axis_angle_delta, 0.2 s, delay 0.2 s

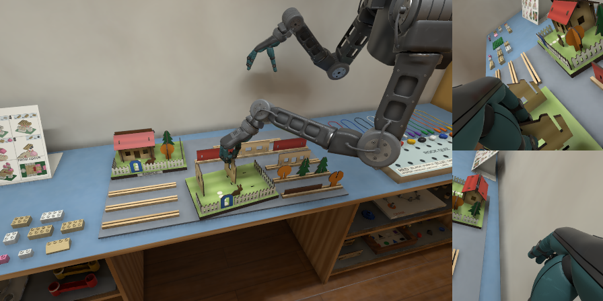R 459 -160 356, 0 0 -100, 100 0 0, 96, tips 15 -12 123, 21 106 124, 4 106 125, -13 107 122. L 498 241 132, 3 -1 -100, -86 -50 -2, 0, tips 15 -39 124, 21 -54 124, 4 -52 123, -10 -40 67. Base. Camera 310 996 705, 21 -80 -57, -97 -26 0

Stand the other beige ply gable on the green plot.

right position: 0.0 0.0 0.0
left position: 0.2 0.1 -0.3; rotation: -0.90 -0.01 -0.44 2.3; thumb: -0.1 -1.2 -0.4; index: 0.0 0.6 -0.2; middle: 0.0 0.6 -0.3; ring: 0.0 0.0 0.0
base: 0.0 0.0 0.0
